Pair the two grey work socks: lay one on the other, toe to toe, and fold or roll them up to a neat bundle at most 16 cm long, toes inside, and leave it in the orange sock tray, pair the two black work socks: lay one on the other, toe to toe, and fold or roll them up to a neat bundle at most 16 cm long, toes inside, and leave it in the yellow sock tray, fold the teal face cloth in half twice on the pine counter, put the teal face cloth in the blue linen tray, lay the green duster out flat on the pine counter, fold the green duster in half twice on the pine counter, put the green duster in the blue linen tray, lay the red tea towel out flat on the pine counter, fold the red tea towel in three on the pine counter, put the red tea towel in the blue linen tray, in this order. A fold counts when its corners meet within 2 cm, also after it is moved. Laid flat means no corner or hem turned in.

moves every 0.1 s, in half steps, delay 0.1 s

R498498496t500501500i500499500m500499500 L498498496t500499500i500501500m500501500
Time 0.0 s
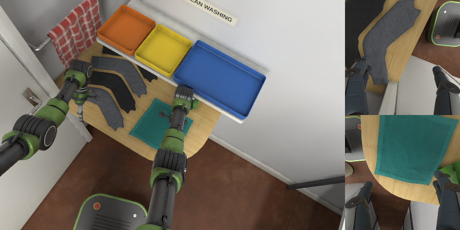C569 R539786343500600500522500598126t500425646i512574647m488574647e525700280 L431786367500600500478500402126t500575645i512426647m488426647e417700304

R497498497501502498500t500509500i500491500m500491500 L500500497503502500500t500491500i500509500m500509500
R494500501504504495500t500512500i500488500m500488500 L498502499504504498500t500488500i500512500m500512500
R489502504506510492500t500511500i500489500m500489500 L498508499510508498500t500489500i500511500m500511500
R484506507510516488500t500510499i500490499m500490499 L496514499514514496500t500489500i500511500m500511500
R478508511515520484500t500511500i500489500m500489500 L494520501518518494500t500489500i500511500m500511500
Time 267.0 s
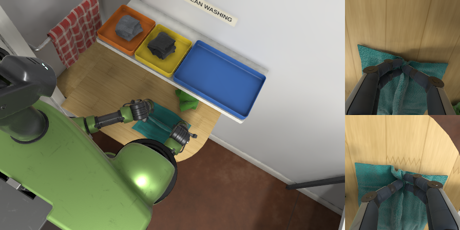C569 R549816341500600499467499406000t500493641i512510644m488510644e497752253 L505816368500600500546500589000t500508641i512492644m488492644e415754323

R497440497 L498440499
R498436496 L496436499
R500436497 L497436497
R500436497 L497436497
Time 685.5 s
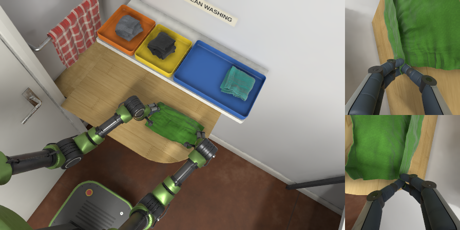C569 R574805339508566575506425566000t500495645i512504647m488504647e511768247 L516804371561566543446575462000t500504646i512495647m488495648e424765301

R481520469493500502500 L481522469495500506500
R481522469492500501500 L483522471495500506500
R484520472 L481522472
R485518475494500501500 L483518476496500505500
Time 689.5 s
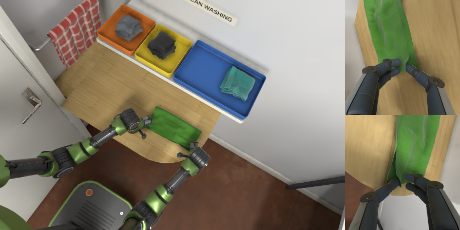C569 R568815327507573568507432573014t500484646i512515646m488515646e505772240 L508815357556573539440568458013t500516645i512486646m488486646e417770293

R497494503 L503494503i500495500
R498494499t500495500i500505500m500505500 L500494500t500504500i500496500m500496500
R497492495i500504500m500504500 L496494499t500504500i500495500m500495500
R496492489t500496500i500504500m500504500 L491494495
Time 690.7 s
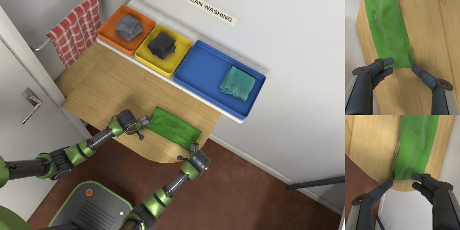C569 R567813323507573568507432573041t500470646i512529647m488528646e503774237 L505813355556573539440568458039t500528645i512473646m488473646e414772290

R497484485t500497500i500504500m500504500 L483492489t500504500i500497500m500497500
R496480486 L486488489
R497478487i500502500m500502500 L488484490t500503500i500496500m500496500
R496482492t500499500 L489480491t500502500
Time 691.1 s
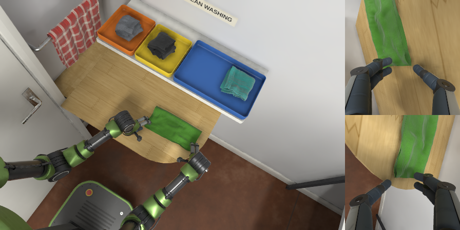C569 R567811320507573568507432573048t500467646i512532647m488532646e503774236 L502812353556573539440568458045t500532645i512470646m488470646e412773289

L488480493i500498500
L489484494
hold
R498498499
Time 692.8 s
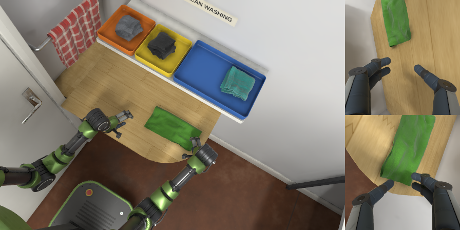C569 R567804328490574566488433573038t500472645i512527647m488527647e510770244 L478798355561563548450577461050t500534645i512467646m488467646e395778280

R501500534497478497500 L403472509508494491500
R501506534494478498500 L401474507508494491500
R499508536494480498500 L401476507509494492500
R499512536494480498500 L400478506509494492500
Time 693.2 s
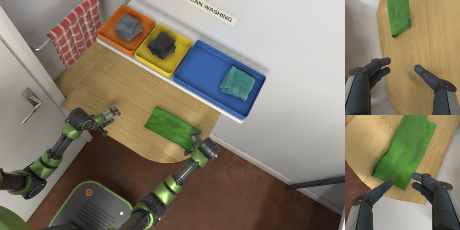C569 R567804333482576563479435573039t500471645i512528647m488528647e514767249 L463794357563558552456582463050t500534645i512467646m488467646e387779272

R497514536496480499500 L401480505508494491500
R498516532496480499500 L407482504506494492500
R497518529497482497500 L415486503506494492500
R498516524497486497500 L431490503
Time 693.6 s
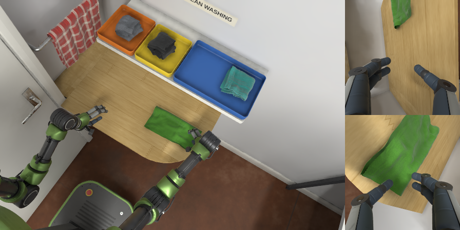C569 R567807339476578558470437572039t500471645i512528647m488528647e517763254 L448791358564553556461585465050t500534645i512467646m488467646e381779263

R498512519497490497500 L448494501505496497500
R498506512498494499500 L466494501
hold
hold
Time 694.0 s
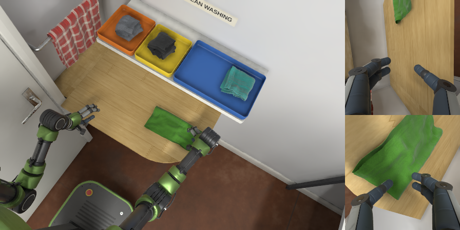C569 R567809342474579556466438571039t500471645i512528647m488528647e518760258 L440790358564550558463586466050t500534645i512467646m488467646e380778258

L497498497500500500500
L498500499
hold
R498500499
R498506499
R498514499
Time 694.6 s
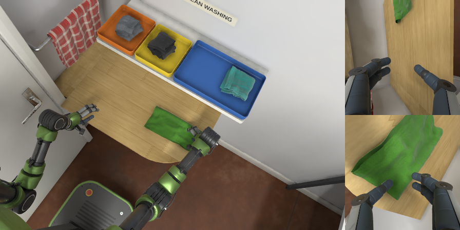C569 R567809342474579556466438571039t500471645i512528647m488528647e518760258 L439790358564550558463586466050t500534645i512467646m488467646e380778257

R500518497
R500520497
R500522497
R498520499
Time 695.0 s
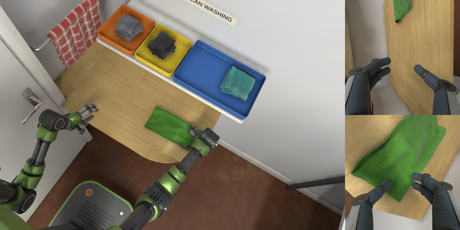C569 R567813342474579556466438571039t500471645i512528647m488528647e518760258 L439790358564550558463586466050t500534645i512467646m488467646e380778257

R498514499
hold
R503502497
R505502497
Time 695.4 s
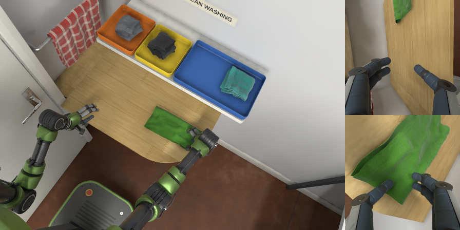C569 R567814342474579556466438571038t500472645i512528647m488528647e518760258 L439790358564550558463587466050t500534645i512467646m488467646e380778257

R511500493
R516500490t500498501
R521500486t500497501
R525500485
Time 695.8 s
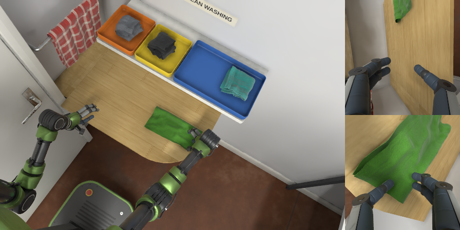C569 R569814341474579556466438571037t500473645i512528647m488528647e519760258 L439790358564550558463586466050t500534645i512467646m488467646e380778257

R525500485t500496501
R528500484
R528500484t500495501
R528500484
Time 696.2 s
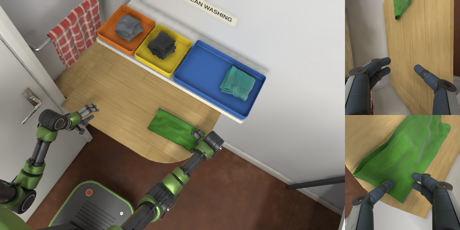C569 R574814338474579556466438571038t500473645i512528647m488528647e522758258 L439790358564550558463587466050t500534645i512467646m488467646e380778257

R528500484t500495501
R528500484t500494501
R528500484
R524502486t500494501
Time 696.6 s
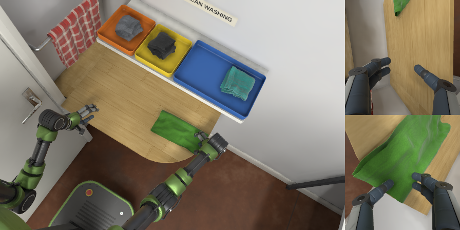C569 R578814336474579556466438571039t500472645i512528647m488528647e525757257 L439790358564550558463587466050t500534645i512467646m488467646e380778257

R517502488
R513502490t500494501
hold
hold
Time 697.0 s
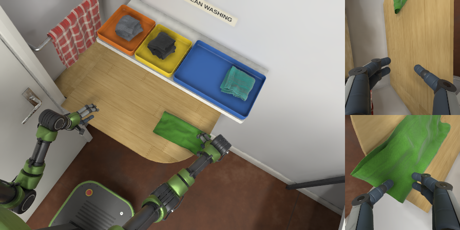C569 R581814335474579556466438571039t500472645i512528647m488528647e526756257 L439790358564550558463587466050t500534645i512467646m488467646e380778257

Rt500493502
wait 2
R503502497t500493501
R507502495
R508496494t500492501
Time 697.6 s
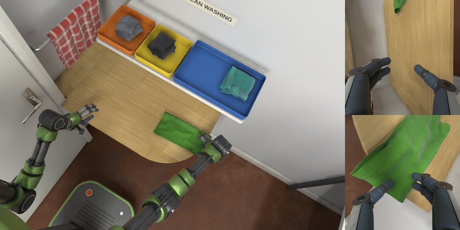C569 R581814335474579556466438571039t500472646i512528647m488528647e527756257 L439790358564550558463587466050t500534645i512467646m488467646e380778257

R506490492t500490500i500503500m500503500
R506484492502500501500t500490500
R506480489505498504500t500492500
R513480484509498505500t500502500
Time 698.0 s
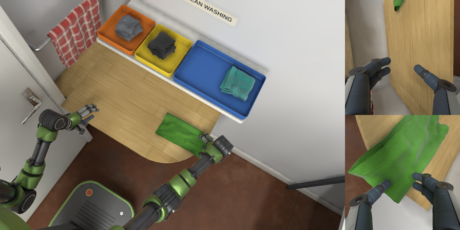C569 R583813334473579556466438571050t500463646i512530647m488530647e527756257 L440790358564550558463586466050t500534645i512467646m488467646e380778257

R519484480512498504500t500506500
R524492473513498506500
R526496472515498507500t500501500i500503500m500503500
R524500471515498507500
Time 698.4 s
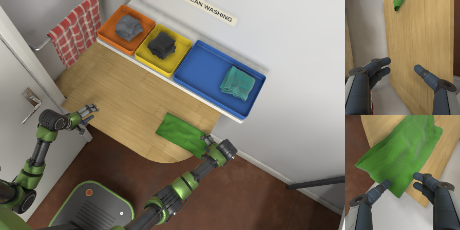C569 R585811331471575560467434567047t500467646i512530647m488530647e529756255 L439790358564550558463587466050t500534645i512467646m488467646e380778257

R521504474516498508500i500502500m500502500
R516514474518498507500
R512522476518498510500
R507528482515498507500
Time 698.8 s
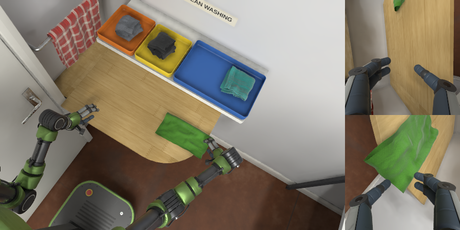C569 R589812327467567566469426560049t500466646i512533647m488533647e532756250 L440790358564550558463586466050t500534645i512467646m488467646e380778257

R502532488513498506500
R498534496
R492536501
R488530506
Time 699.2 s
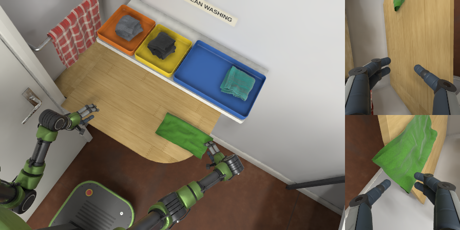C569 R590817325464562570471421554049t500466646i512533647m488533647e533756249 L440790358564550558463586466050t500534645i512467646m488467646e380778257

R485522509500500500500
R480512512
R476506514
R473502517
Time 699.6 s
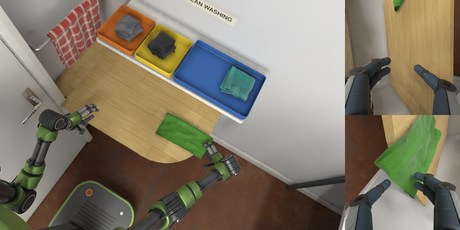C569 R588821327464561570471421554049t500466646i512533647m488533647e532756250 L440790358564550558463586466050t500534645i512467646m488467646e380778257

R475500515
R477498515
R481498510
R487498507
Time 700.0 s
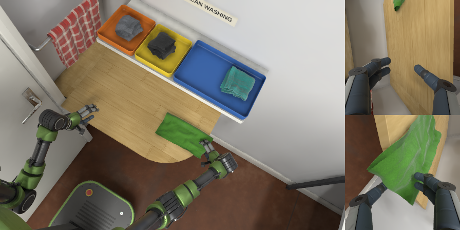C569 R584821329464561570471421554049t500466646i512533647m488533647e530757250 L440790358564550558463586466050t500534645i512467646m488467646e380778257

hold
hold
hold
hold
hold
